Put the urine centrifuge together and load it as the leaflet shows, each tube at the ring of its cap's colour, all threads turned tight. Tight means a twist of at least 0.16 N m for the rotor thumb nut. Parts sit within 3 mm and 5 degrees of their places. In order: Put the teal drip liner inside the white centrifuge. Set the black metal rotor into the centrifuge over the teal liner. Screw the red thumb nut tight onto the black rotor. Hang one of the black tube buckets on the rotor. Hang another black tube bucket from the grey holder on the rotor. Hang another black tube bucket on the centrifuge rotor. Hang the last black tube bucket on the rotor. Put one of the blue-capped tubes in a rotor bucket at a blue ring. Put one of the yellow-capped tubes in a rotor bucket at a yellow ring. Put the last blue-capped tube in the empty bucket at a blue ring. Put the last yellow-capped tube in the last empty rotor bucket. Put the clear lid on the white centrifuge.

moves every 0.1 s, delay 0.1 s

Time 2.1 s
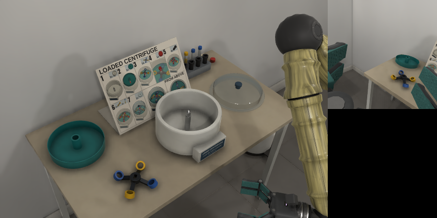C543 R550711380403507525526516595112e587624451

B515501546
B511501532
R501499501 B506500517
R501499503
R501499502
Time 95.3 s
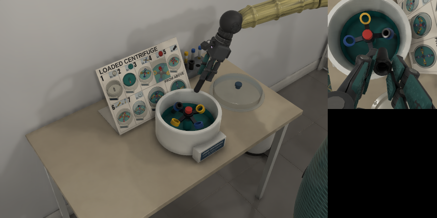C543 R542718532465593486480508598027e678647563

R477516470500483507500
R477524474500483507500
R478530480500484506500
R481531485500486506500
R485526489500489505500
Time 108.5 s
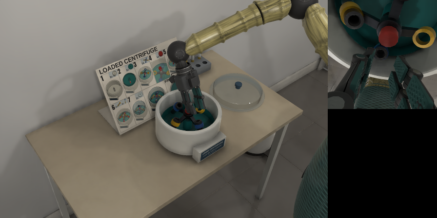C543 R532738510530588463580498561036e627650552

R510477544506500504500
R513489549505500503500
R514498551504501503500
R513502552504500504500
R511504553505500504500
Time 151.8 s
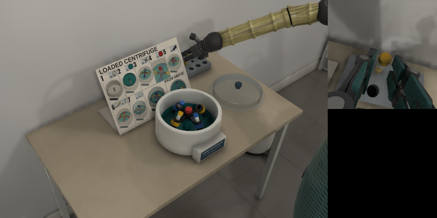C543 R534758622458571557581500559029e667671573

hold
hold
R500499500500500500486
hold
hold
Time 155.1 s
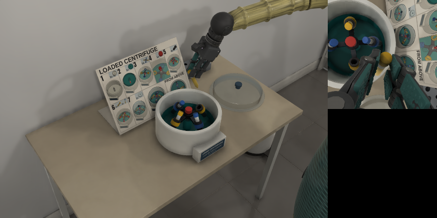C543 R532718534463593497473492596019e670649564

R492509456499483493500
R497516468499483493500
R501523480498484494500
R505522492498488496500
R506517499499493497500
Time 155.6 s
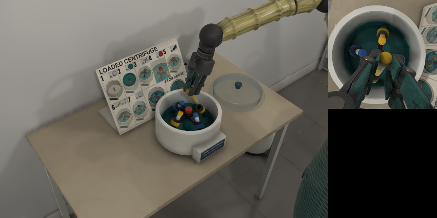C543 R529726517477596486444499583019e655651563

R504509500500496499500
hold
hold
hold
R502504503
R504509505501500499500
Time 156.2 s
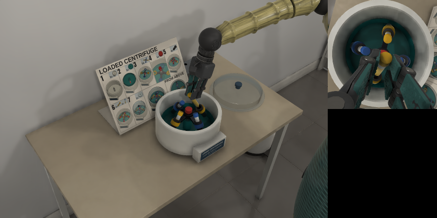C543 R531729517479597485440499580019e654654564

R506513506
R507515505
R510520506
R511524508
R511524509
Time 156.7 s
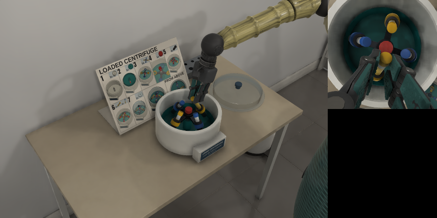C543 R535738520480597486440499580019e657657566

R510521507
R508516505
R506511504
R504506502
hold
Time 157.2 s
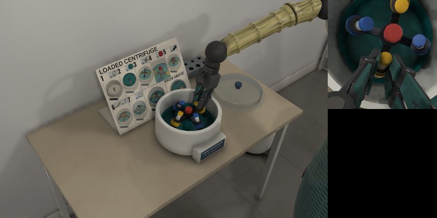C543 R539747524480597485440499580019e661662569

hold
R499500499
hold
R500500500
hold
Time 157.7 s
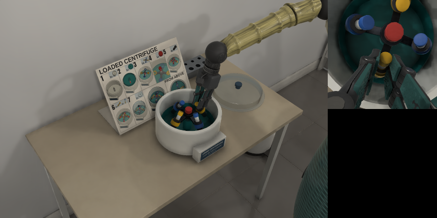C543 R539748524480597486440499580019e661662569

R500500501
hold
hold
hold
R500500499500500500510
hold
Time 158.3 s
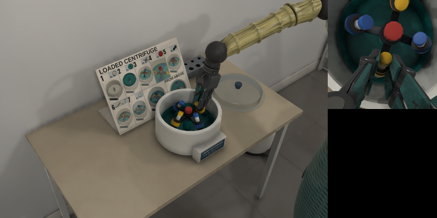C543 R539748524480597485440499580019e661662569

hold
R500500500
hold
hold
R502490501500503501500e507499501
R505481505500506502500
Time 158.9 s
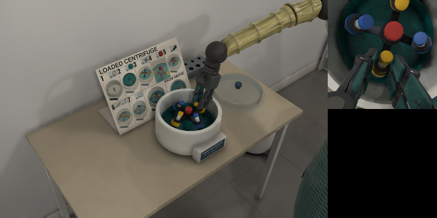C543 R540748524480597485440499580029e661663569

R514483513500511505500
R522490521500516507521
R529496526500517508500
R530498527500517508500
R531499527500518507500
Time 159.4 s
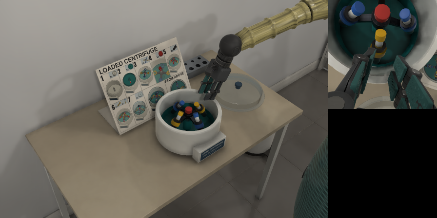C543 R549742532467594491460494591043e679662571

R532500528501518507500
R532500528501518507500
R533501529500518507500e552521499
R533502529500517507500e551526498
R532502528501517508500
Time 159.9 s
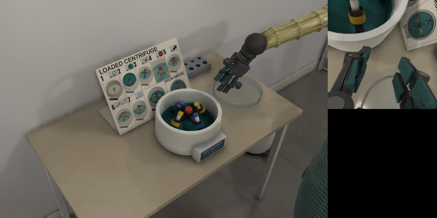C543 R566742548454588505494491599050e708669571

R531504527501518507500
R530505526500518507500
R528506526500518507500
R526508525501518507500
R523510524501518507500
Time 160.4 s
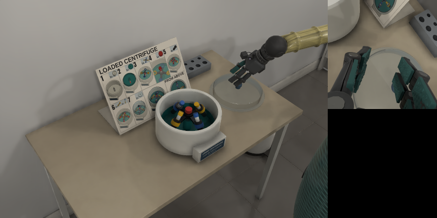C543 R583744562446581522528492596050e732684567

R520513522501517507500
R516516521501517507500
R511519518500517507500
R505518512500513506500
R501514507501509504500
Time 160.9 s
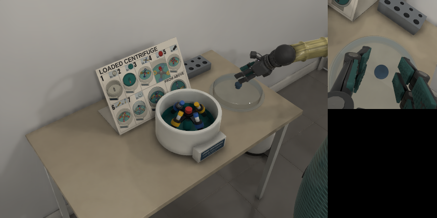C543 R593752575445573541558498582050e743696564

R499508502
R499502500
hold
hold
R497507501
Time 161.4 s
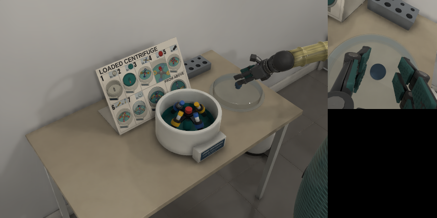C543 R594756576446571546564500577050e742697565

R495514503
R494517504500500501500
R494515503
R495513502500500500500
R496510502
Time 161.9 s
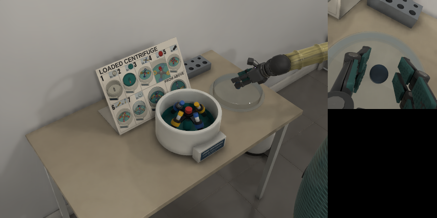C543 R592763578446571546564500577050e739697566

hold
R500501500
hold
R499500499500500500460
R500500499500500500460
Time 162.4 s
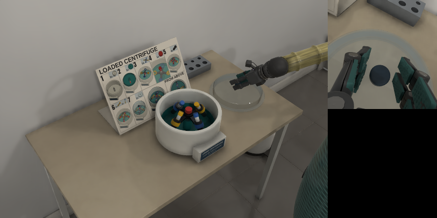C543 R591766579446571546564500577050e737696567

R500499500500500500460
R500499500500500500490
R500499500500500500490
R500499499500500500490
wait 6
R499498499
hold
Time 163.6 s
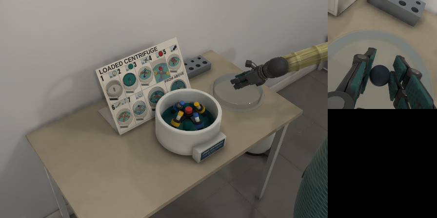C543 R591766579446571545564500577033e737696567

hold
hold
R500484498
R499468497500499500500
R495455494500497500500
R491448491500496500500
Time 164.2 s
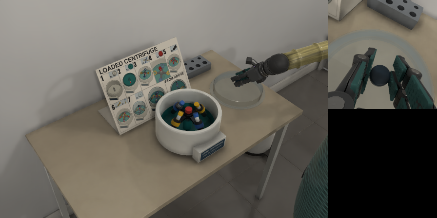C543 R590759578446571545564500577033e738695566

R485448485501496500500e492483501
R478451479501496500500e482476504
R472458473500496500500e473468505
R468463469500496500500
R466469466501495501500
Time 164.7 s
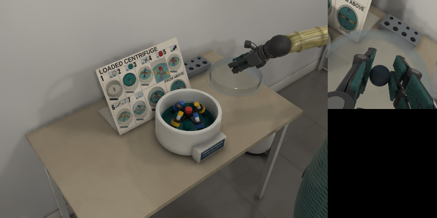C543 R581734569443571541558500582033e731683567

R464475464500495501500
R463480462500496500500
R462484461500496500500
R461486460500496500500
R461489460500496500500
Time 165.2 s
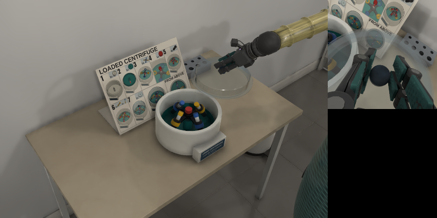C543 R561721550440571536552500586033e708663568

R461490460500496501500e448477494
R461493460500496501500e449481494
R461496460500495500500e448482491
R461499460500495500500
R464507463500495500500
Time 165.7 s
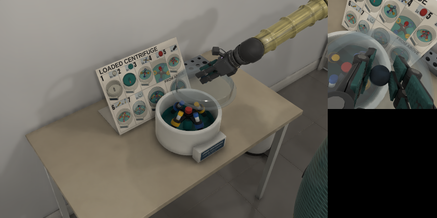C543 R539717529437571532545500589033e679650565

R470513469500496501500
R481518480500497501500
R492518491500497500500
R498510498
hold
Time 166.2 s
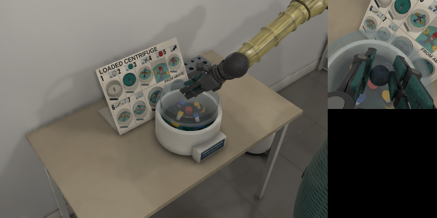C543 R525724515435571528539500592033e659648562

R501499500
hold
hold
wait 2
R501499500
hold
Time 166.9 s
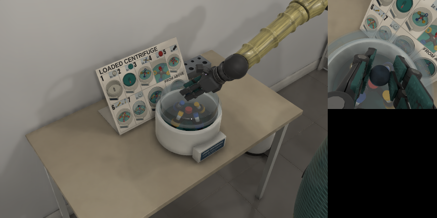C543 R526725515435571527539500592033e658649562

hold
R500499500
hold
R500502499
R501507498
R501511498
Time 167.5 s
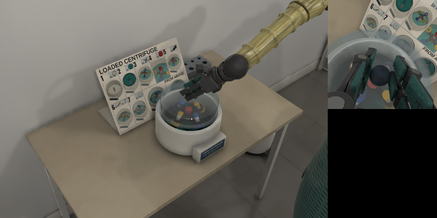C543 R526726516435571527539500592033e659649562

R501511499
R501510499
R501509499
R500507499
hold
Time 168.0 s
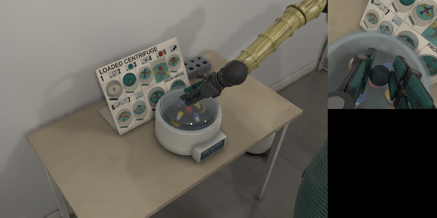C543 R526732515435571527539500592033e657652563

hold
R500502500500500500519
hold
hold
hold
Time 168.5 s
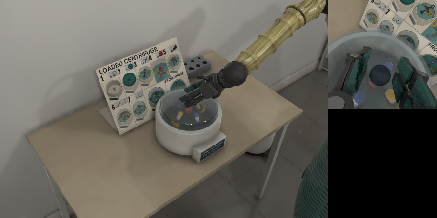C543 R526733515435571527539500592052e656652563

R502494498
R506484497
R511472495501500500538
R515463494e521484495
R518458492
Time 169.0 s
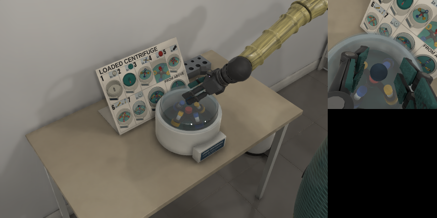C543 R529725514435570528539499592066e660649562

R520458492
R519460491
R517464492
R514471494
R510479496
